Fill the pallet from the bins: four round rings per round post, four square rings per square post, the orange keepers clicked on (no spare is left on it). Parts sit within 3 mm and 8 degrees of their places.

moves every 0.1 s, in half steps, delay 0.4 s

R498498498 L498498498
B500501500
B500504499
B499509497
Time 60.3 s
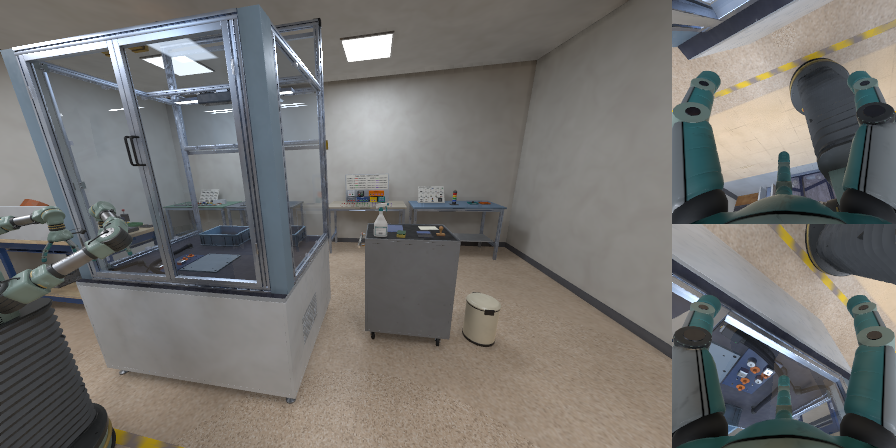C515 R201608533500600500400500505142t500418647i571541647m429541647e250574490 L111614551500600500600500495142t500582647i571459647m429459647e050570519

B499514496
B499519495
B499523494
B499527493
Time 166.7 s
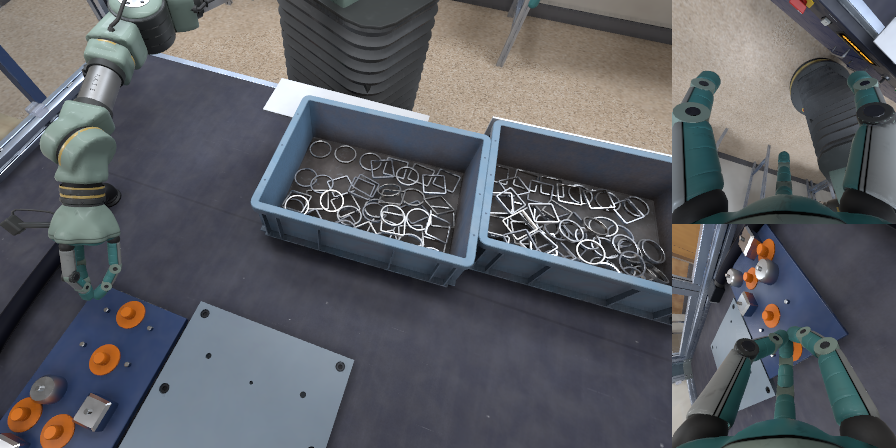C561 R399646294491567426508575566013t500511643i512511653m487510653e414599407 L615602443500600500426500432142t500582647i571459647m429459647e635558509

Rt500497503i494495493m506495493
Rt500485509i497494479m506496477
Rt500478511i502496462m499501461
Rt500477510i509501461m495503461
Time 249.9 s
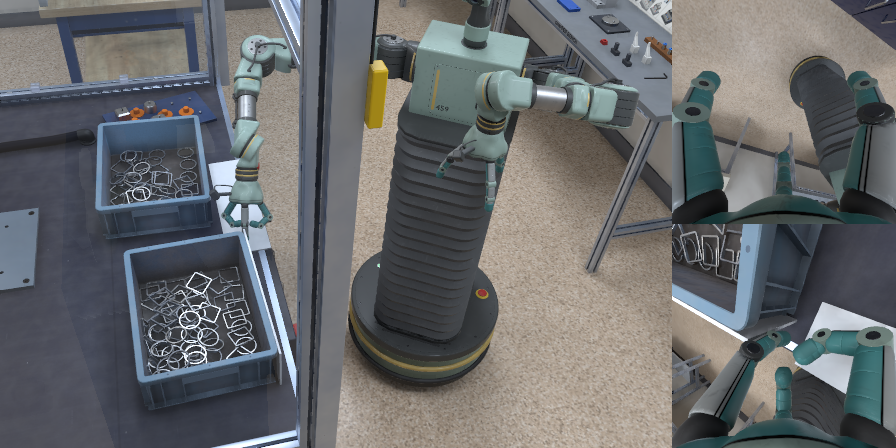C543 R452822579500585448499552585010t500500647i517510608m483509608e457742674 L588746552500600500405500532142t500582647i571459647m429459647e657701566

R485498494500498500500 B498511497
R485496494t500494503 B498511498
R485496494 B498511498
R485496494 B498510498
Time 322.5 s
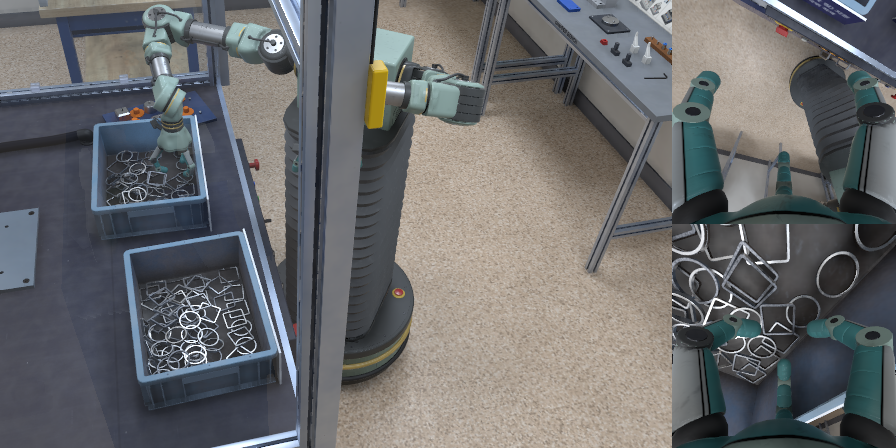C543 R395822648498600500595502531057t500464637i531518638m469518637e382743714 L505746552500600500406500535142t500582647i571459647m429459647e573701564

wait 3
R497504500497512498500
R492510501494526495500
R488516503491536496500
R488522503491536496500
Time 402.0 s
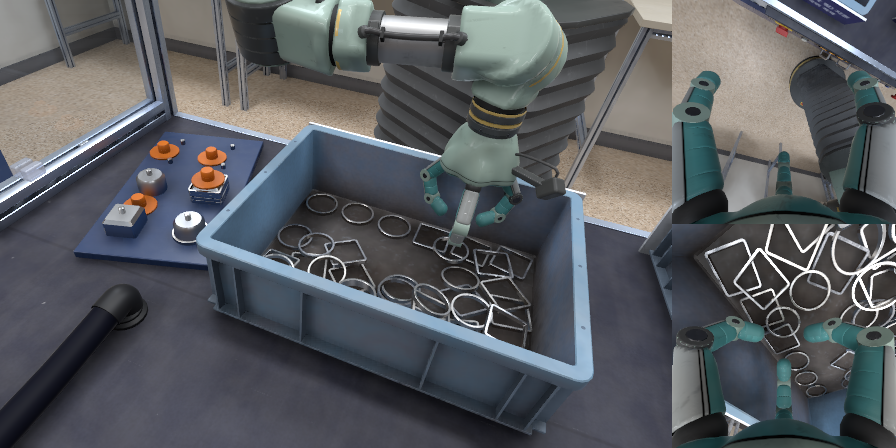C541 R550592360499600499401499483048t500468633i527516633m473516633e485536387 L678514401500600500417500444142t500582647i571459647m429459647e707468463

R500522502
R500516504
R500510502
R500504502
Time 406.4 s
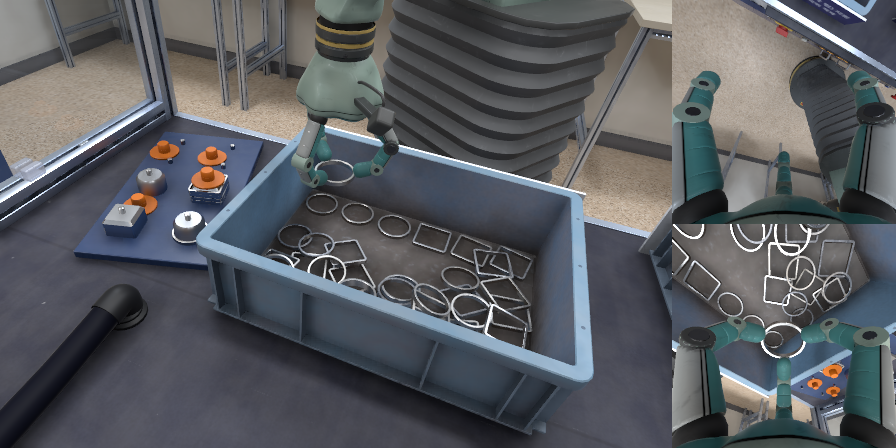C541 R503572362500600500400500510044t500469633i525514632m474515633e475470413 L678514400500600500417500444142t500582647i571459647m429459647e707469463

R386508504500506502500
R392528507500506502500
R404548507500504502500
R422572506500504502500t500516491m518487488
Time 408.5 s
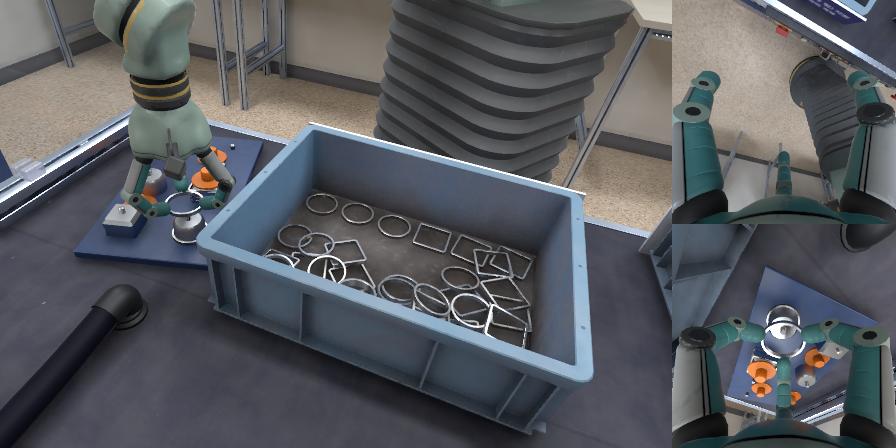C541 R457592364499600501402499518044t500469633i525514632m474515633e467485415 L678514401500600500417500444142t500582647i571459647m429459647e707469463

R500516502
R502514502
R500514502m519486487
R500514504
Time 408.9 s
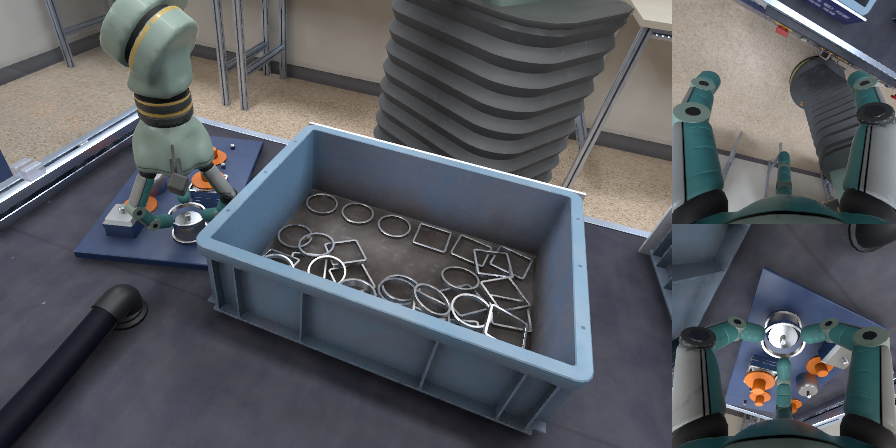C541 R457597363499600501402499518044t500469633i525515632m474514633e467488413 L677514400500600500417500444142t500582647i571459647m429459647e707469463

R500512504t500512493i487491492m515489491
R500508502t500504498i495497498m505496498
Rt500499500i501500500m499500500
Rt500499502i502501500m498501500
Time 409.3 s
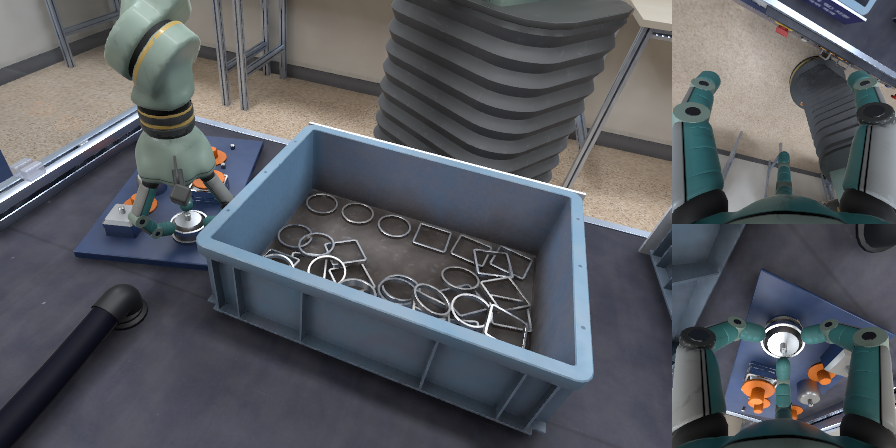C541 R457600363499600501402499518044t500469633i524515632m473514633e467490412 L678514401500600500417500444142t500582647i571459647m429459647e707469463

Rt500496505i503502501m497502501
Rt500494507i507505506m493504506
Rt500497503i507504506m495504506
Rt500497502i505502505
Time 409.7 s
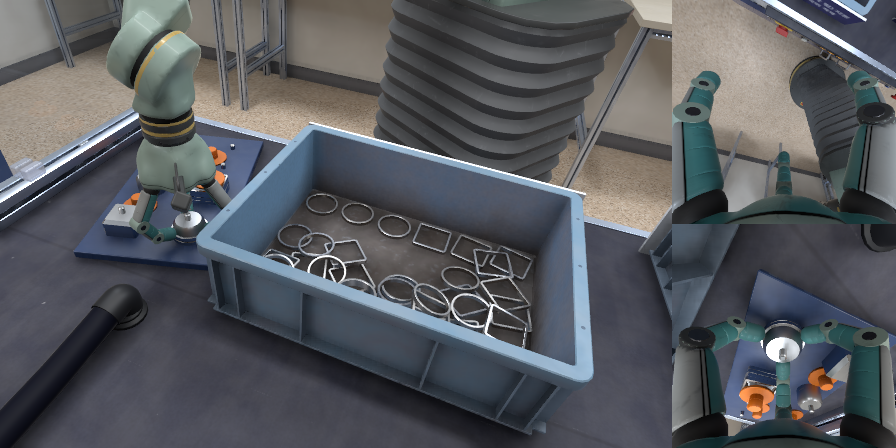C541 R457601363499600501402499518045t500469633i525515632m473514633e467491411 L678514401500600500417500444142t500582647i571459647m429459647e707469463

Rt500498501
Rt500499500
Rt500501499
Rt500501499
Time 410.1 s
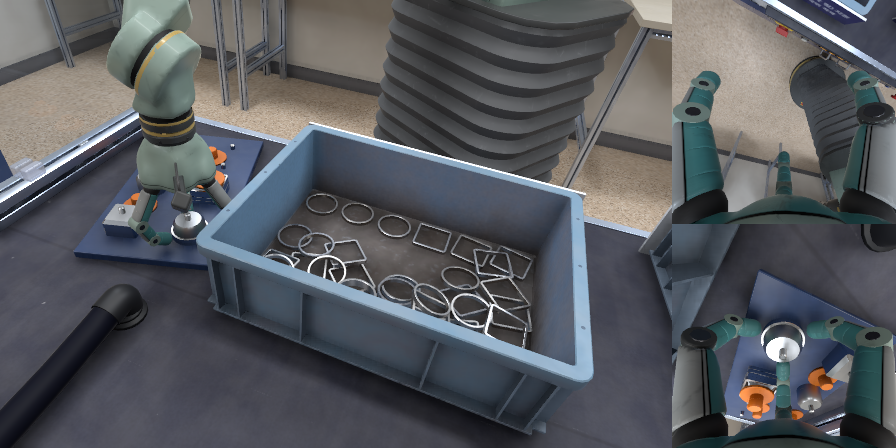C541 R457601363499600501402499518058t500464639i532519638m467518639e467491411 L678514401500600500417500444142t500582647i571459647m429459647e707469463

R502494504t500499500
R502474504
R502446502e497474522
R500412502498500500500
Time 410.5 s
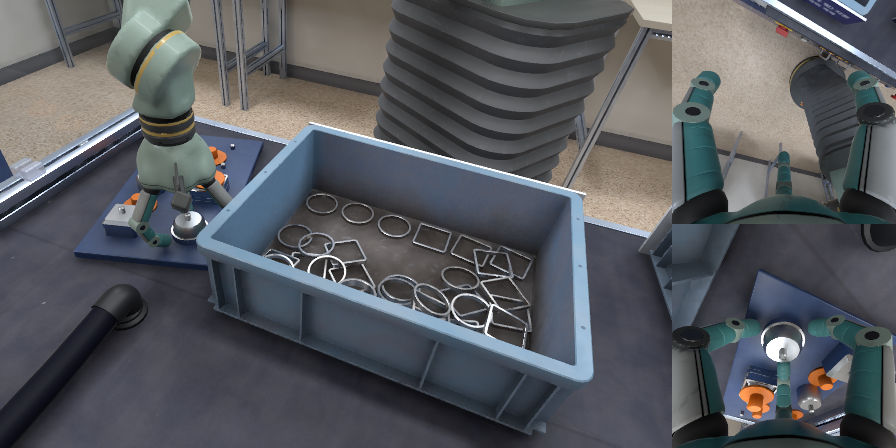C541 R457601363499600501402499518059t500464639i533519639m467519639e467491411 L678514401500600500417500444142t500582647i571459647m429459647e707469463

R504388502498502500500t500502498i496498495m504498495
R510376502498508500500t500505494i496497494m505498494
R524376501498516498500i496498494m504498494
R552396498498522498500m502499497
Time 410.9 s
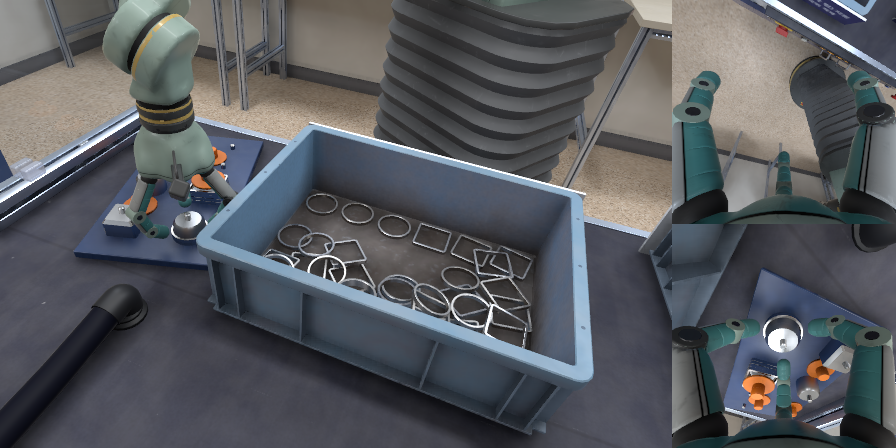C541 R457593363499600500402499518060t500462639i532519639m467519639e467486415 L677514400500600500417500444142t500582647i571459647m429459647e707468463

R582420497498524498500t500501499
R608454493498522498500t500501502i498498499m503498499
R620476494498520498500t500503502i493495497m508496497
R626494492498520498500t500500499i501500500m499500500e519488471
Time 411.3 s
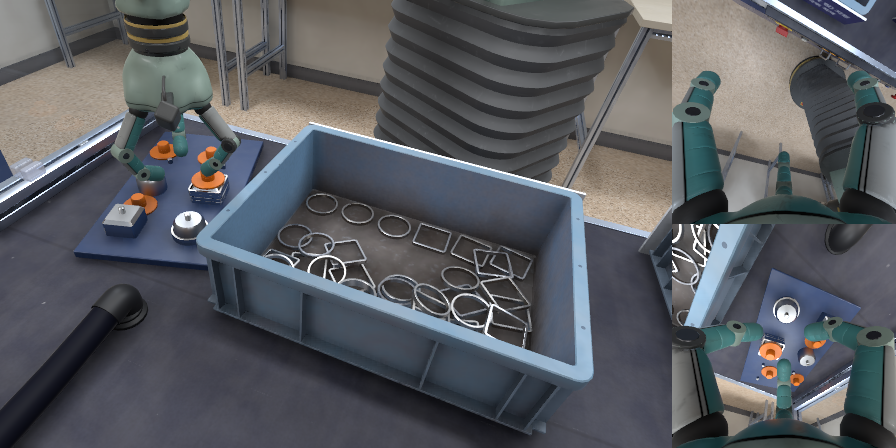C541 R461571363499600499404500526049t500467633i528516633m472516633e470473422 L678514401500600500417500444142t500582647i571459647m429459647e707469463

R624504494498520498500m498501501e517498463
R614528494498522498500t500499498i504503502e512516448
R596554495498524498500
R562586498496524498500m499501500
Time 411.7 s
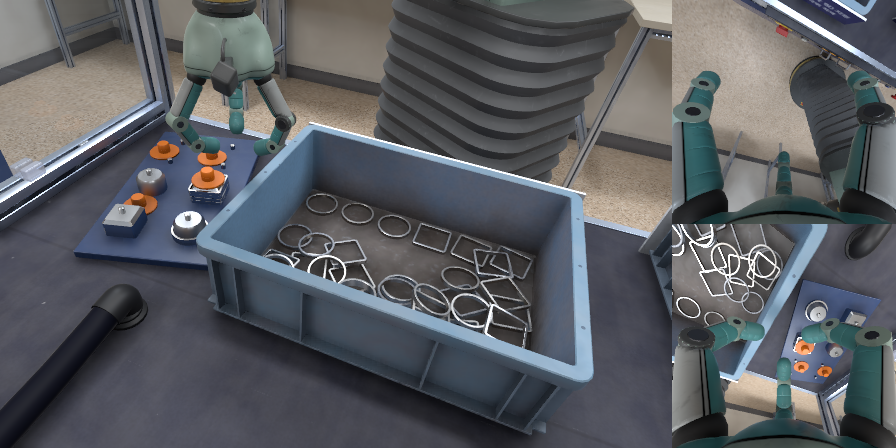C541 R482566361499600498408500539041t500469635i524513631m477514631e474466420 L678514401500600500417500444142t500582647i571459647m429459647e707469463

R530606501496522498500
R508600502498516500500
R502576502
R500540504
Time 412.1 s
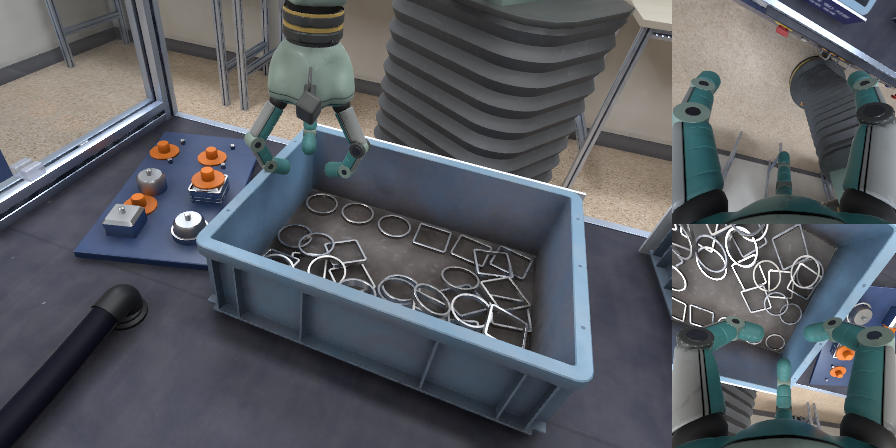C541 R501578359500600496416502554048t500468633i528516633m473516633e476471410 L678514401500600500417500444142t500582647i571459647m429459647e707468463

R500514504
hold
hold
hold
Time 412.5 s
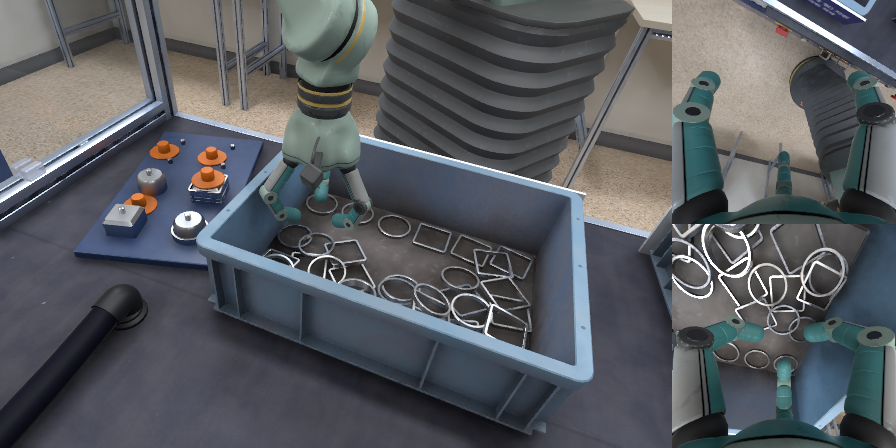C541 R502591359500600496419502558048t500468633i528516633m472516633e475481403 L677514400500600500417500444142t500582647i571459647m429459647e707468463

hold
hold
hold
hold
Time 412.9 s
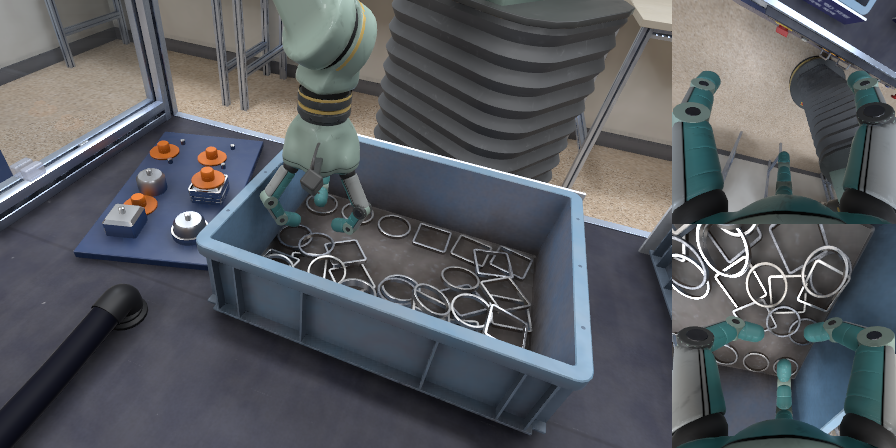C541 R502591359499600496419502558048t500468633i528516633m472516633e475481403 L678514401500600500417500444142t500582647i571459647m429459647e707468463

R502516502
R500534500
R500546500
R500540500
R500530502
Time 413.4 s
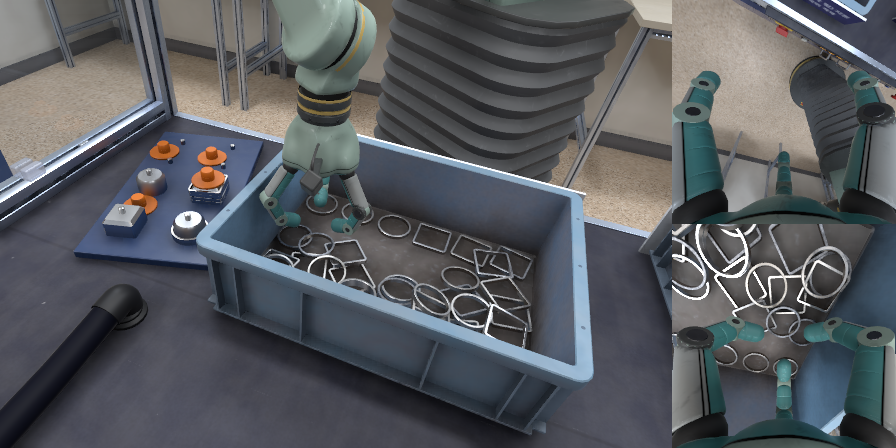C541 R502592359499600496419502558048t500468633i528516633m472516633e475482402 L678514401500600500417500444142t500582647i571459647m429459647e707468463

R500522502
R500514502
R500510504
R500504504
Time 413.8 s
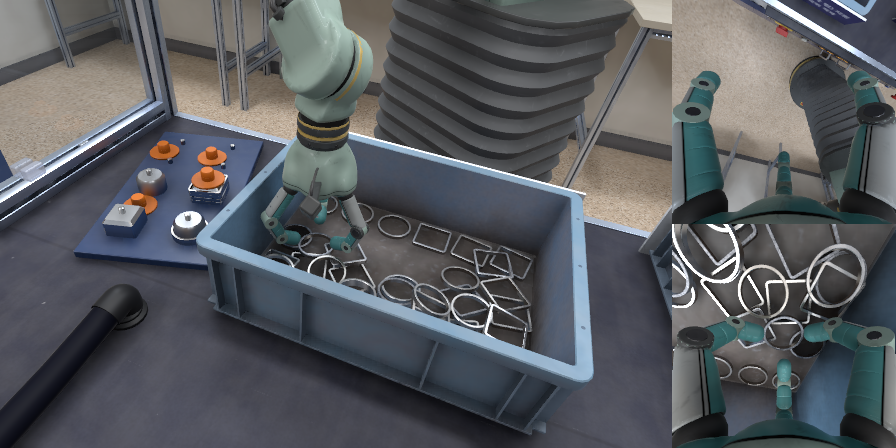C541 R502600359500600496419502558048t500468633i528516633m472516633e474488399 L677514400500600500417500444142t500582647i571459647m429459647e707468463

R500502502t500504500i497498500m504498500
Ri496497500m504497500
Rt500501500i495497500m500499500
Rt500501499i496497498m504497498
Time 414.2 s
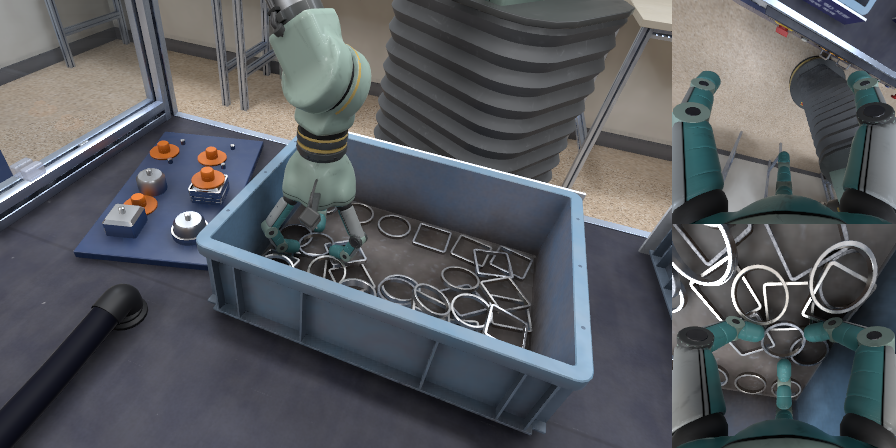C541 R501603359499600496419502558048t500468633i528516633m472516633e474490399 L678514401500600500417500444142t500582647i571459647m429459647e707468463

Rt500502499i495497497m505497497
R502498502i496498497m506497497
R502494504
Rm504498499
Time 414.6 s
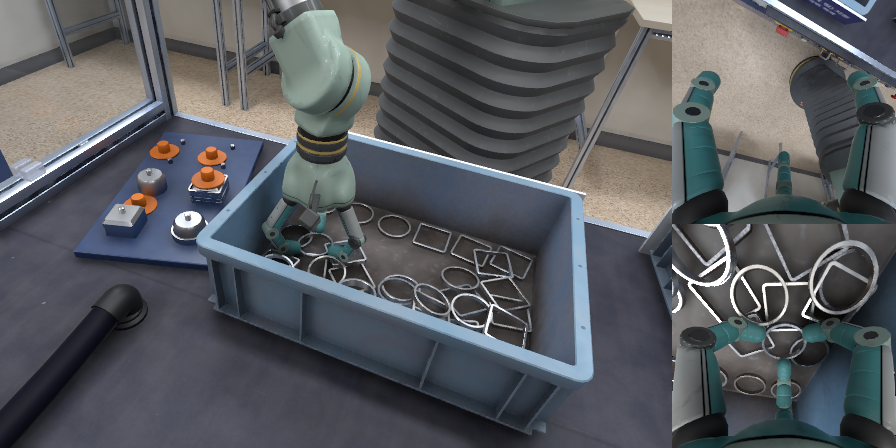C541 R501603359499600496419502558045t500469633i525515633m473515633e474490399 L678514401500600500417500444142t500582647i571459647m429459647e707468463

R500490502
R500486502t500503499i495498498m505497498
R500480504i495497498m506497498
R500460504t500504498i494497498m507496497
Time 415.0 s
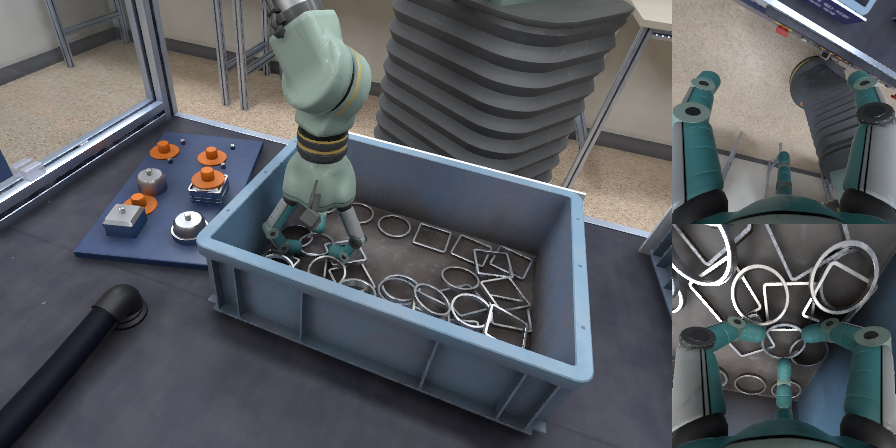C541 R502602359499600496419502558044t500469633i526515632m474515632e474490399 L677514400500600500417500444142t500582647i571459647m429459647e707468463

R500440504500502500500t500505498i493496497
R500426502502512498500m508495496
R502424504502524498500t500506497i492496496m509495495
R502422502504534498500t500507497i491495496m509494495
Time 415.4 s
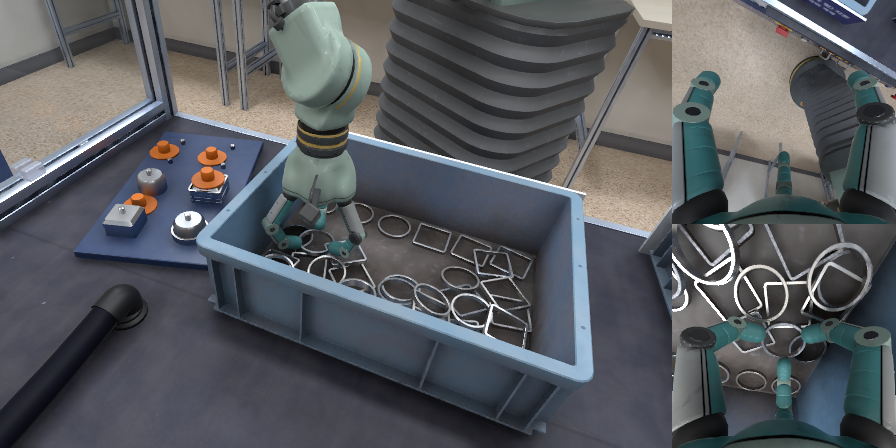C541 R502599359499600496419502558044t500469633i526514632m474515632e474487400 L678514401500600500417500444142t500582647i571459647m429459647e707468463

R500422502504540498500i490495495m510494494
R500426500504538498500t500508496m511493494
R500436502504532500500t500509496i489494494m512493494
R500458502504520500500
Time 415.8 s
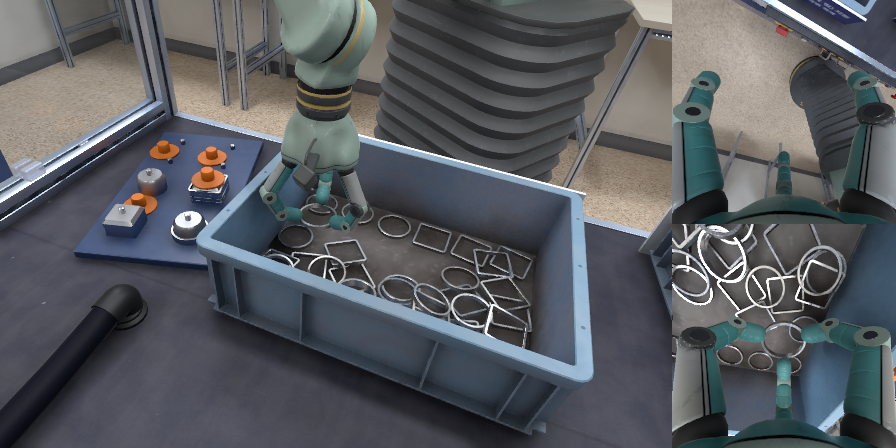C541 R502584359500600498429501570044t500470633i525514632m474515632e475478404 L678514401500600500417500444142t500582647i571459647m429459647e707468463

Rt500510495i487493493m513492493
hold
Rt500511494i486492492m514491491
hold
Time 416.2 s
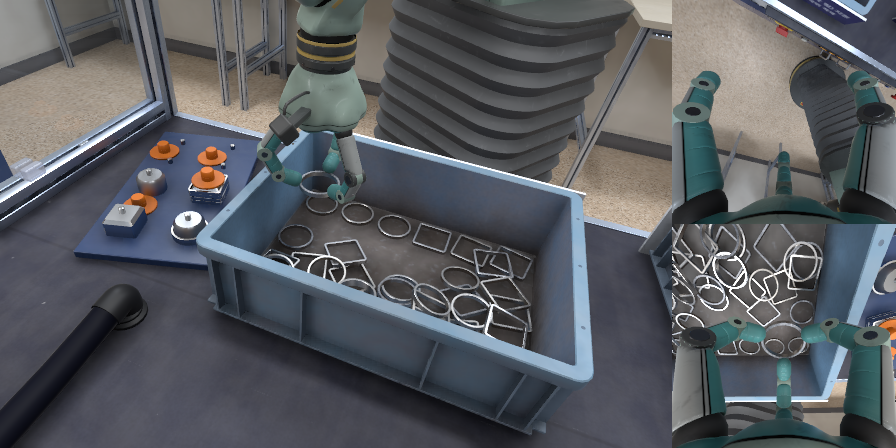C541 R502574359500600500443500582044t500470633i525514632m474515632e476471408 L678514401500600500417500444142t500582647i571459647m429459647e707468463

Rt500512494i485491492m516490491
Rt500513494i484491491m516490490
Rt500513493i483491490m517489489
hold
Rt500514492i482490489m518488488
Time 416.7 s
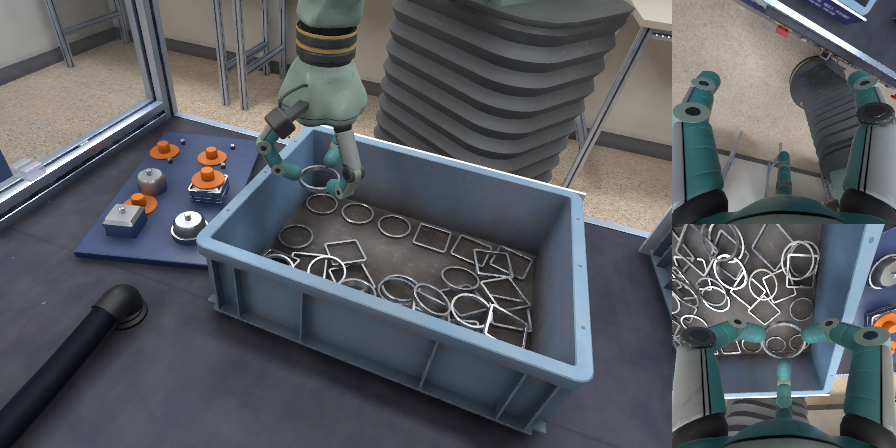C541 R501574359500600500443500582044t500470633i525514632m474515632e476471408 L678514401500600500417500444142t500582647i571459647m429459647e707468463

hold
R500494504
R492480504
R476466505
R444460508
R416466513
R395478515
R387490515e481510533
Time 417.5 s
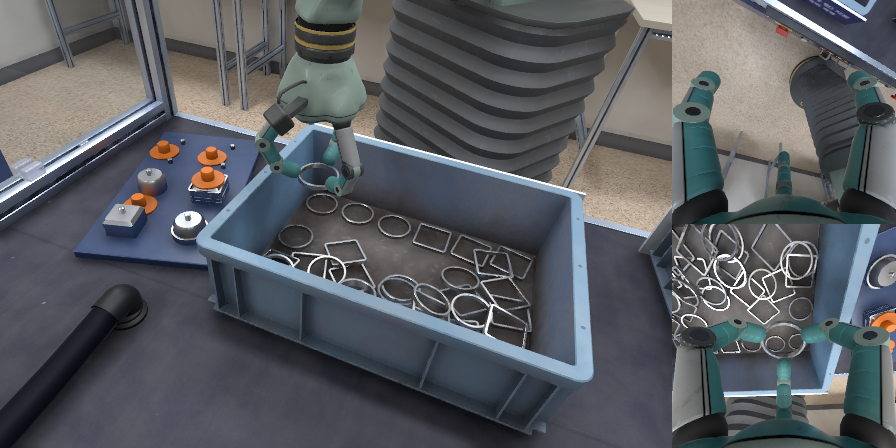C541 R499570359500600500443500582044t500470633i525514632m474515632e476469410 L678514400500600500417500444142t500582647i571459647m429459647e707468463

R385500514500500502500
R389510515
R399532515
R414556511502500502500
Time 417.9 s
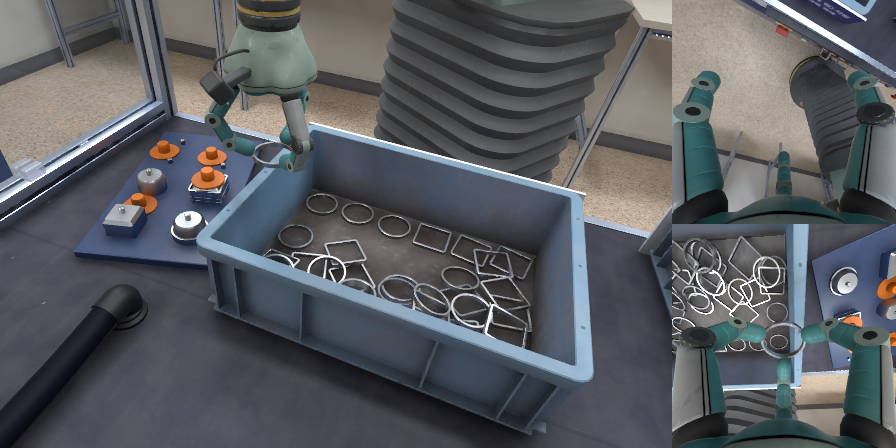C541 R482567361500600500443500582044t500470633i525514632m474515632e474467418 L678513401500600500417500444142t500582647i571459647m429459647e707468463

R438580510
R458592507
R478584505
R490562504
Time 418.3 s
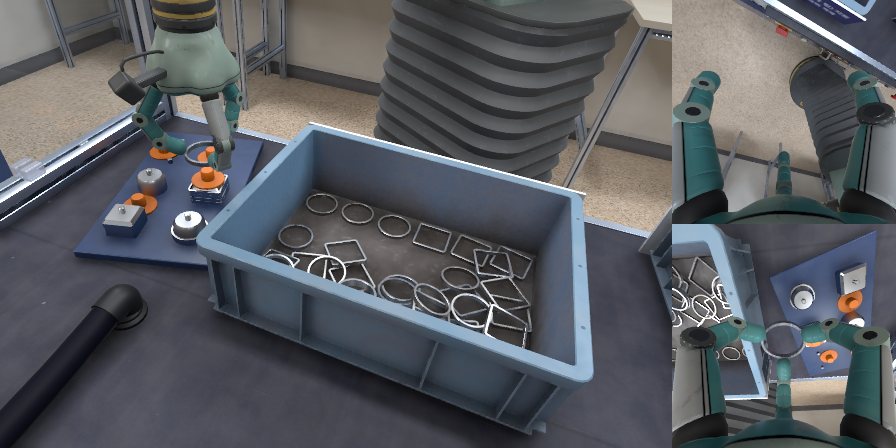C541 R461575363500600501443499582044t500470633i525514632m474515632e470473420 L678514401500600500417500444142t500582647i571459647m429459647e707469463

R498532504
hold
hold
hold
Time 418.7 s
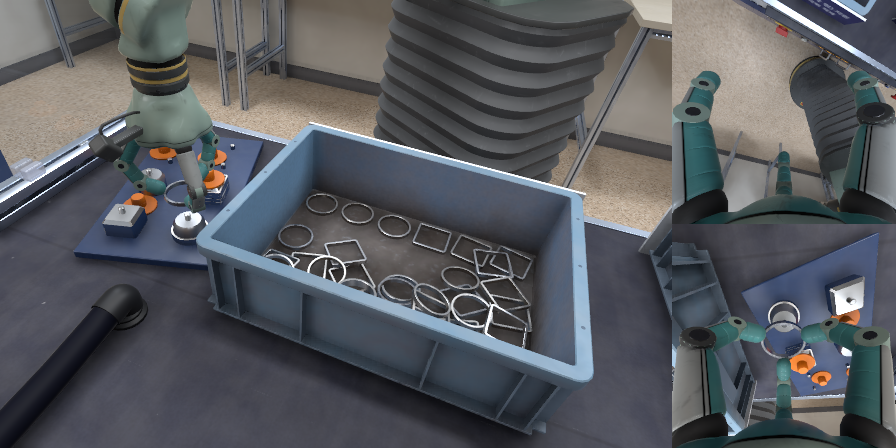C541 R457589364499600502443498582044t500470633i525514632m474515632e468483415 L677514400500600500417500444142t500582647i571459647m429459647e707469463

hold
Rt500515491
hold
R502498502
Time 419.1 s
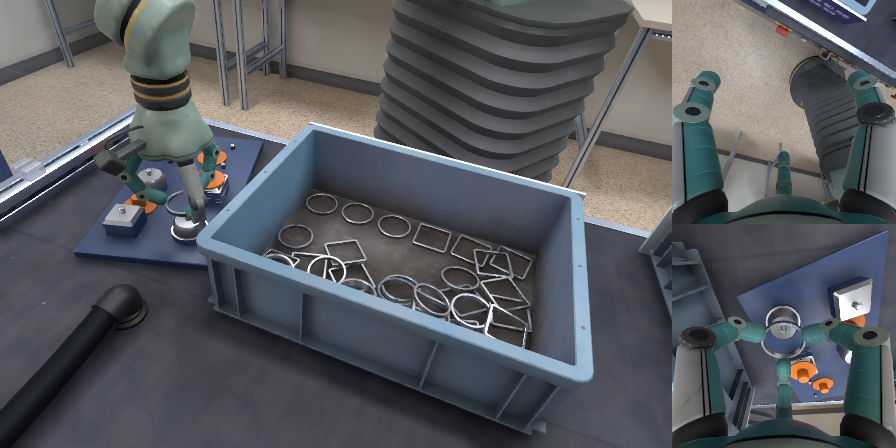C541 R457590364499600501443498582044t500470633i525514632m474515632e468484415 L678514401500600500417500444142t500582647i571459647m429459647e707469463

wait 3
R500510502498500500500
R500522502
R502528502
R502524502
R500520504
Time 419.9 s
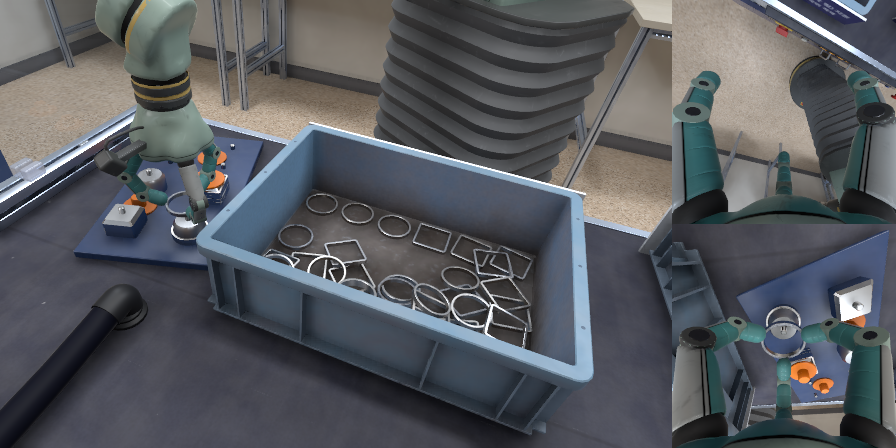C541 R457591364499600501443498582044t500470633i525514632m474515632e468484414 L678514401500600500417500444142t500582647i571459647m429459647e707469463

R500516504
R500514502
R500514502t500512494i486492493m514490492
Rt500504498i495497498m505496498
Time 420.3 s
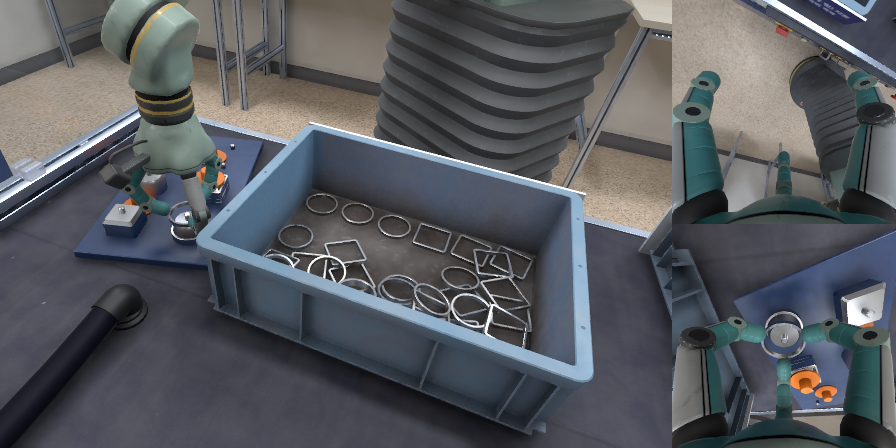C541 R457596364499600501443499582044t500470633i525514632m474515632e467488413 L677514401500600500417500444142t500582647i571459647m429459647e707469463

R500504504t500499500i501500500m499500500
Rt500498502i502501500m498501500
R502498502t500496505i503502501m497502502
Rt500496506i507504507m494504507
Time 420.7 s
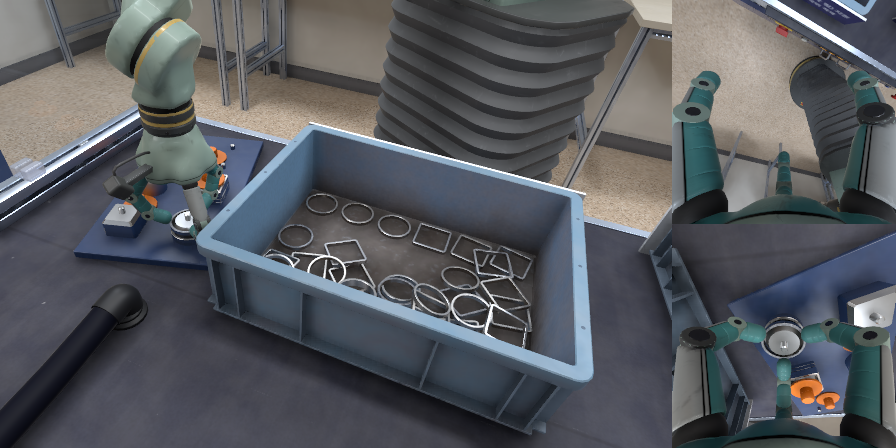C541 R457600364499600501443499582044t500470633i525514632m474515632e467490411 L678514401500600500417500444142t500582647i571459647m429459647e707469463

Rt500497503
Rt500497502
Rt500497501
hold
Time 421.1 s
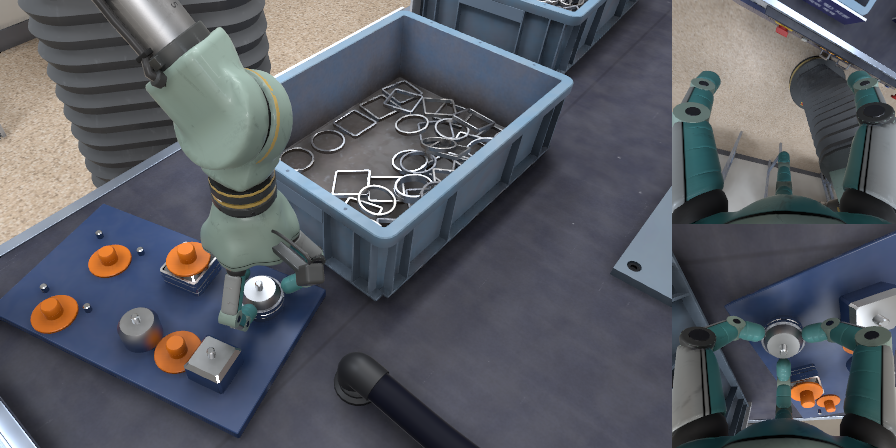C547 R478628345499600499403499477051t500466637i529516635m471517635e438518371 L524542564500600500522500402142t500582647i571459647m429459647e476497614

Rt500500499
hold
R496492501t500499500
R496472501t500499501
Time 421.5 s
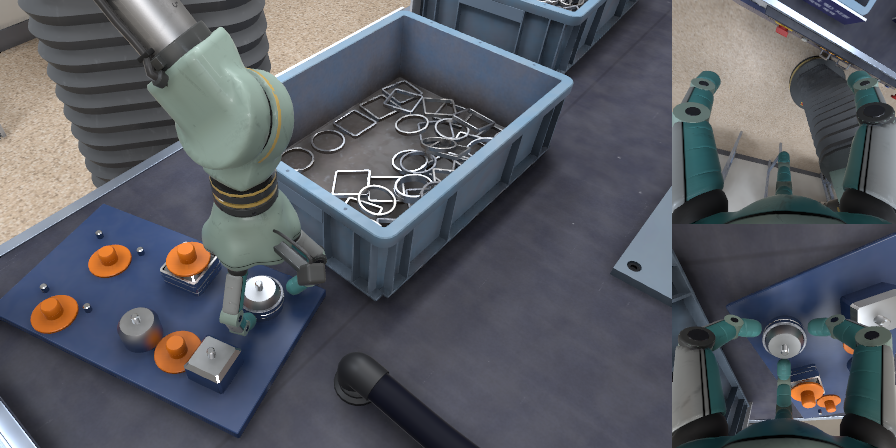C547 R478628345499600499403499477059t500463639i533519639m468519639e438518371 L524542564500600500522500402142t500582647i571459647m429459647e476497614

R496444501
R499408504e469452513
R503382508497500499500t500502498i496498495m503498495
R510370516493500498500t500505494i496498494m504498494
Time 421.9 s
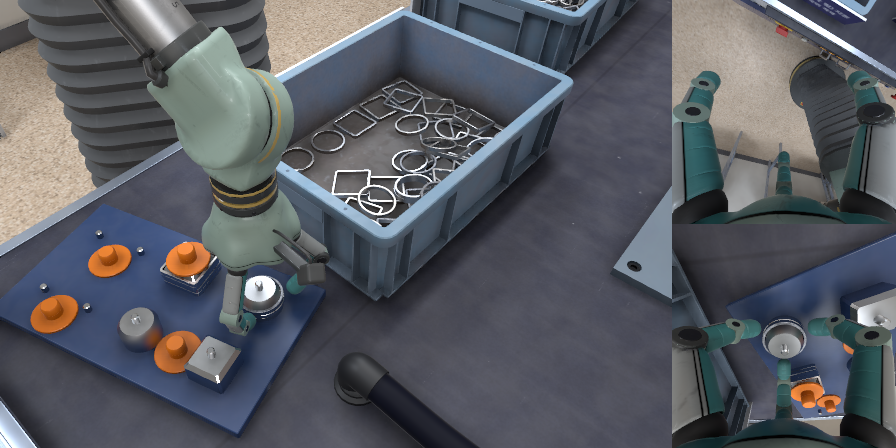C547 R478627345499600499403499477059t500462639i533519639m468519639e437517372 L524542563500600500522500402142t500582647i571459647m429459647e476497614

R518376528490500501500t500505494i496498494m504498494
R540404554488500502500
R560436579488500502500
R574468597487500500500t500501502i497499499m503498499
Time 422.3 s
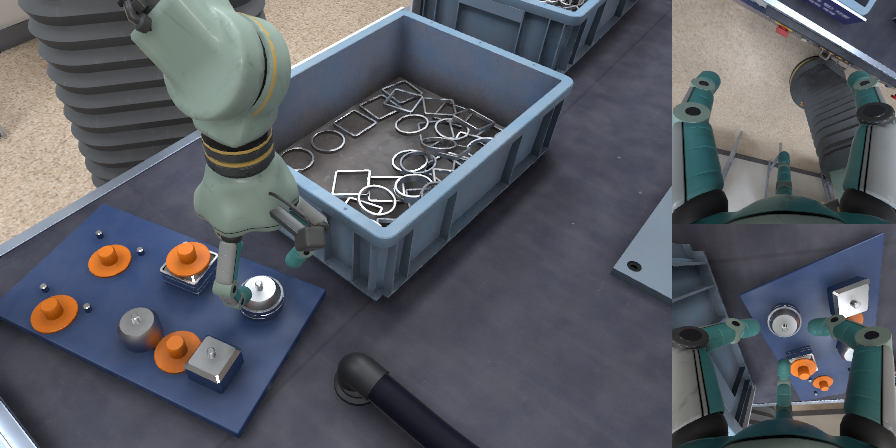C547 R479608345500600497403499477053t500465637i530517636m470517636e431505375 L524542564500600500522500402142t500582647i571459647m429459647e476497614

R580486601489500500500t500503502i492496497m508496497
R581498605489500500500t500500499i501500500m499500500
R579504604490500501500i502501501m497501501e582512503
R579510604490500501500e588524503
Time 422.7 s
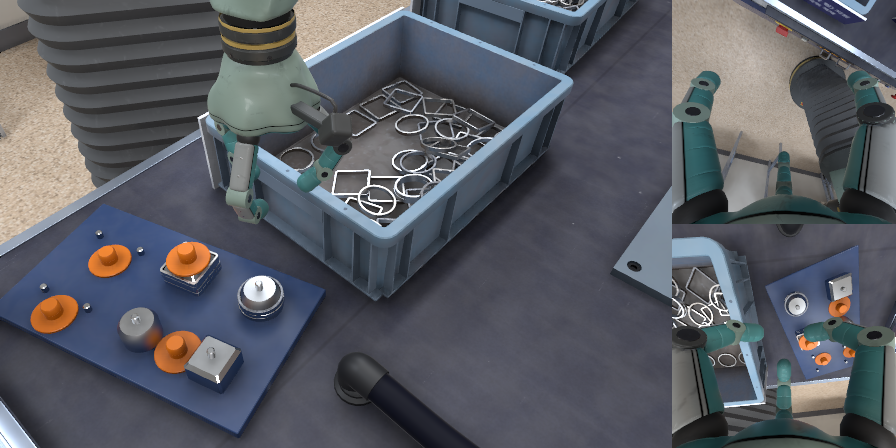C547 R487594355499599490403496477048t500468633i528516633m472516633e435494381 L524542564500600500522500402142t500582647i571459647m429459647e476497614

R578518602489500500500
R578528600489500500500
R574534597489500500500
R570540592491500499500
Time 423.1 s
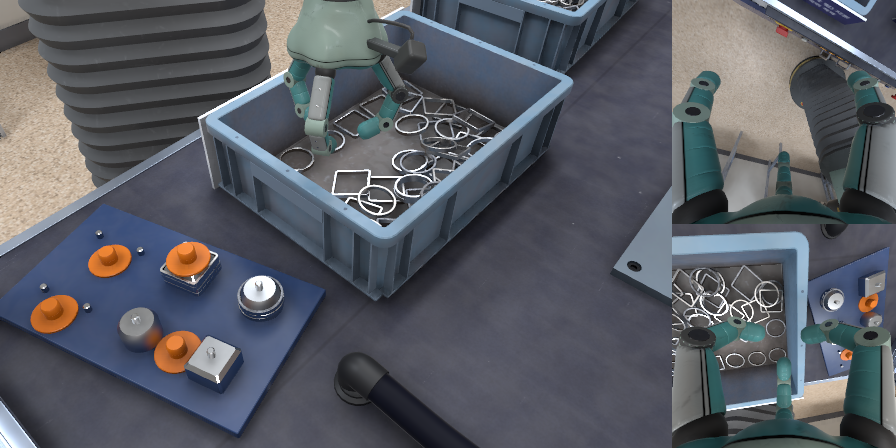C547 R505595377497598481403493477047t500468633i527515633m473515633e450494382 L524542564500600500522500402142t500582647i571459647m429459647e476497614

R569540588491500499500
R570542590491500499500
R572546591489500500500
R561552576491500499500
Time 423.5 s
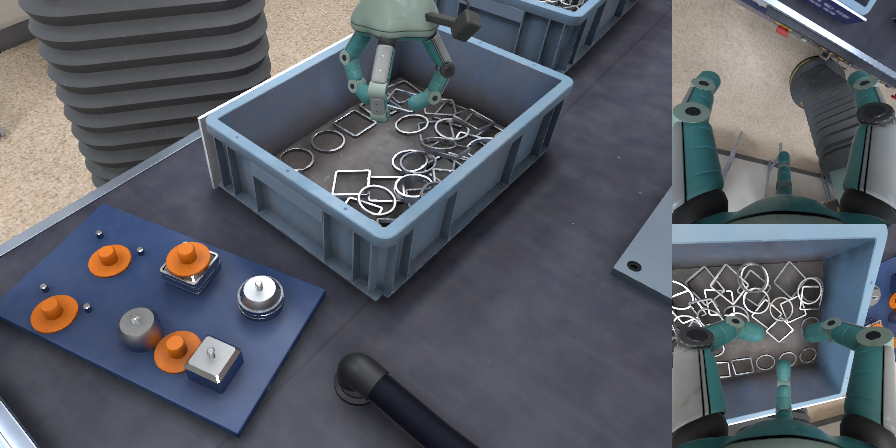C547 R518600392497597475403491478048t500468633i527516633m472516633e470502386 L524542564500600500522500402142t500582647i571459647m429459647e476497614

R541556551
R521540522
R506518506501498497500
hold
